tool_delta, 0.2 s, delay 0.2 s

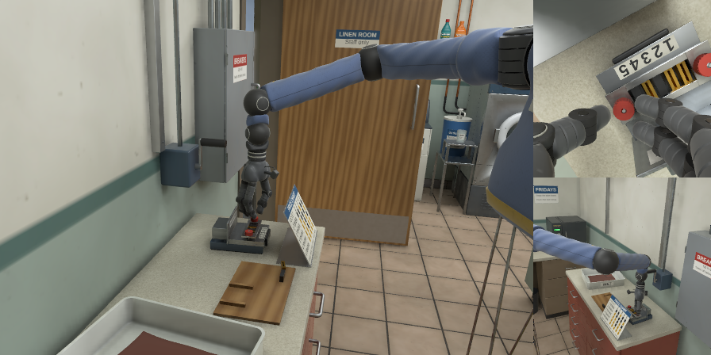R -22 549 1359, -1 100 -1, -65 -1 -76, 24, tips 0 -24 177, 15 23 178, -15 23 178. Camera 650, 1 30 95, 100 -3 0

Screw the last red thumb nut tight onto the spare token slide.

R498501501500500410501t500500500i500500500m500499500
